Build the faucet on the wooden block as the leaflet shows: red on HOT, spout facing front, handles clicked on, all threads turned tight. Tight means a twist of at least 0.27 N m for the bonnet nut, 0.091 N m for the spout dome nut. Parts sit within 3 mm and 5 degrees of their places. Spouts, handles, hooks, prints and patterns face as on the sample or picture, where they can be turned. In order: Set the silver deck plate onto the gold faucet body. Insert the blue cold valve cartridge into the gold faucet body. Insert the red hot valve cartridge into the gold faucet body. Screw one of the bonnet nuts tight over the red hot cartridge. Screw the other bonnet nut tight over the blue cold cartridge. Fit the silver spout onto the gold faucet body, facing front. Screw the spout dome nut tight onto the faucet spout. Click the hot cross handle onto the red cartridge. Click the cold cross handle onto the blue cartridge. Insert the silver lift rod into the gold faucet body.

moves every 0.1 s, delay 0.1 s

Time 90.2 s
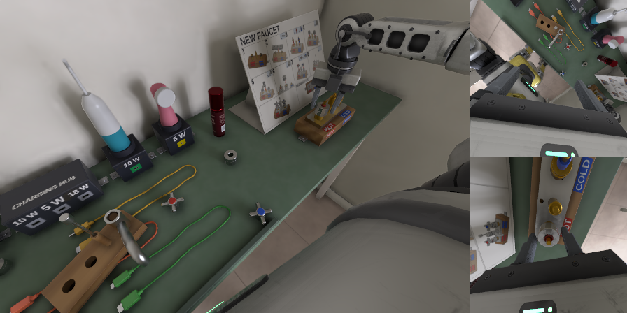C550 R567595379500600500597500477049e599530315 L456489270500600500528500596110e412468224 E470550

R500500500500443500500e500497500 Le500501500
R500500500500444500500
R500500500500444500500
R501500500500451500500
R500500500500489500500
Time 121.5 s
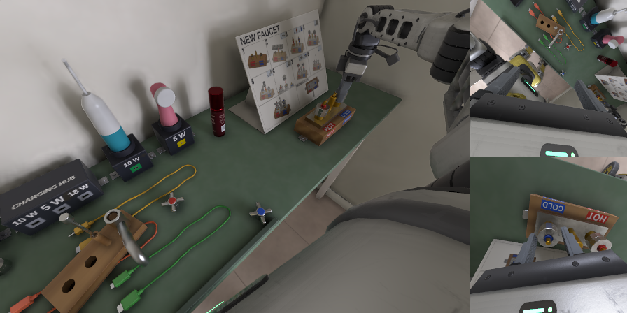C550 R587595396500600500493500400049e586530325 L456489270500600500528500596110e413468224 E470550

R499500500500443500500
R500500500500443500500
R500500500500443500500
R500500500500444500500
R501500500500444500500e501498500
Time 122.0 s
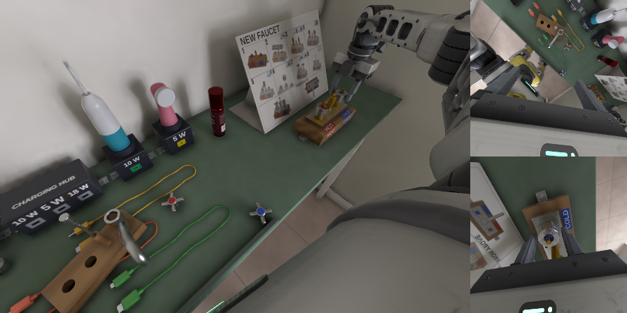C550 R587595397500600500577500436049e586531325 L456489270500600500528500596110e413468224 E470550

R500500500500443501500
R500500500500443501500
R500500500500444500500
R501500500500444500500
R500500500500443500500
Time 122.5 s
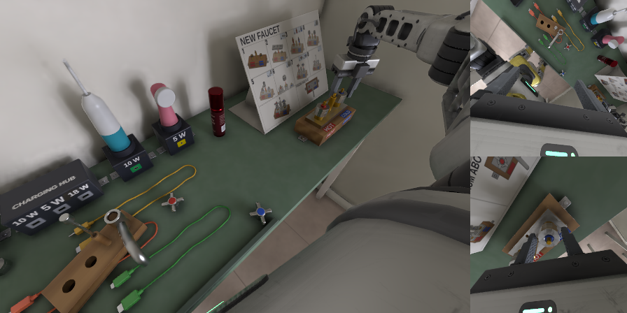C550 R587595396500600500590500543049e586531325 L456489270500600500528500596110e413468224 E470550

R500500500500443501500
R500500500500443501500
R500500500500451500500
R500500500500490500500
R500500500500532500460e500497501
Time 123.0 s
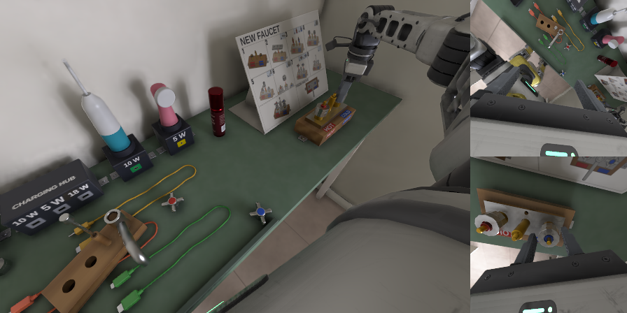C550 R587595396500600500534500594049e587532325 L456489270500600500528500596110e413468224 E470550

R500500500500552500460
R500500500500556499460
R499500500500557499490
R500500500500557500490
R500500500500557500490
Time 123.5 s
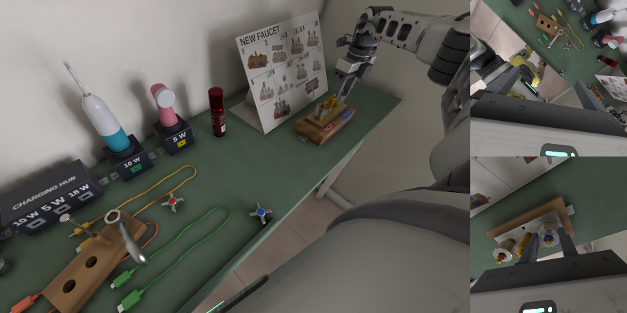C550 R587595396500600500595500531038e586531325 L456490270500600500528500596110e412468223 E470550

R500500500500557499500
R500500500500557499500
R500500500500556499500
R500500500500556499500e499496500 Le500501500
R500500500500557499500
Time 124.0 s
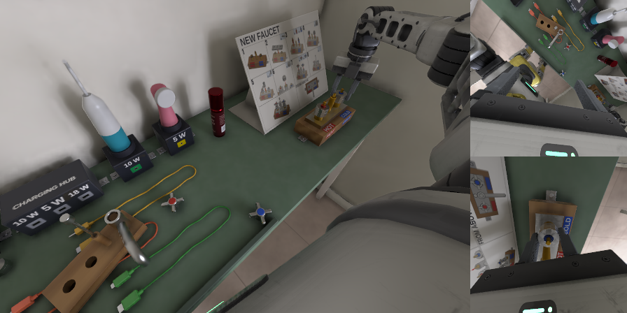C550 R587595397499600500568500427038e586531325 L456489270500600500528500596110e412468224 E470550

R500500500499557499500
R500500500499557499500
R500500500499557499500
R500500500499556499500
R500500500499556499500
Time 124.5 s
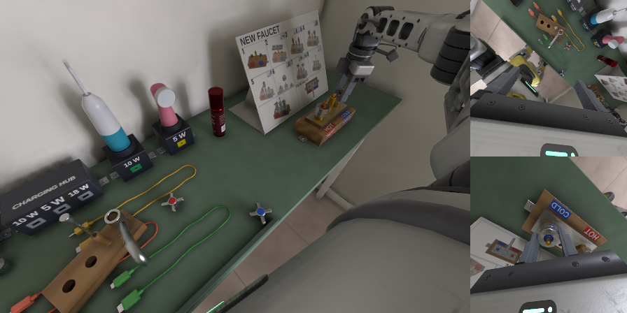C550 R587595397500600500471500404038e587531325 L456489270500600500528500596110e412468224 E470550

R500500500499557500500
R500500500499557500500
R500500500500553500500
R499500500500534500500
hold
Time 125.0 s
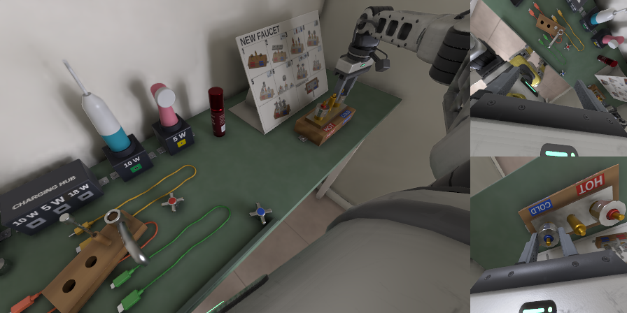C550 R587595397500600500408500462038e586531325 L456489270500600500528500596110e412468224 E470550

hold
hold
hold
R500500500500477501511
R500500500500454501500e499497500 Le500501500
R500500500500444500500
